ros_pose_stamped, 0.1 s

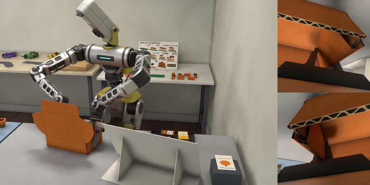R 497 -134 30, 54 2 -84, -5 100 0, 8. L 482 99 35, 52 2 -85, -4 100 0, 38. Base. Camera 1627 873 853, -86 -37 -36, -39 92 0
right_pose: {position: {x: 0.4971, y: -0.1341, z: 0.0303}, orientation: {x: -0.022, y: 0.960, z: 0.005, w: 0.280}}
right_gripper: {position: 0.0084}
left_pose: {position: {x: 0.4821, y: 0.0994, z: 0.0347}, orientation: {x: -0.020, y: 0.962, z: 0.003, w: 0.272}}
left_gripper: {position: 0.0380}
base: {forward: 0.0000, left: 0.0000, turn_left: 0.000}

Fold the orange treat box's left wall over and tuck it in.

right_pose: {position: {x: 0.4956, y: -0.1332, z: 0.0235}, orientation: {x: -0.025, y: 0.961, z: 0.008, w: 0.276}}
right_gripper: {position: 0.0045}
left_pose: {position: {x: 0.4829, y: 0.1071, z: 0.0260}, orientation: {x: -0.023, y: 0.961, z: 0.007, w: 0.275}}
left_gripper: {position: 0.0220}
